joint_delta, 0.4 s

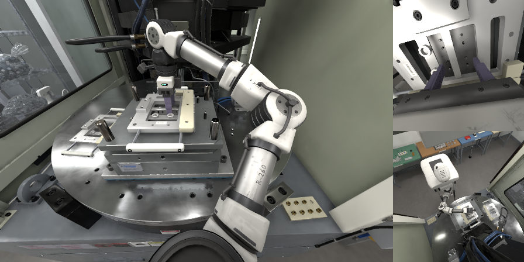R joints 39 114 -68 91 116 -109 -30, 705 99 432, 0 2 -100, 100 2 0, 67. Torso joints 685. Base. Head 0 40. Camera 257 0 685, 77 0 -64, 0 -100 0

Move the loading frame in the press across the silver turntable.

R492526511464518478489515 B500500500
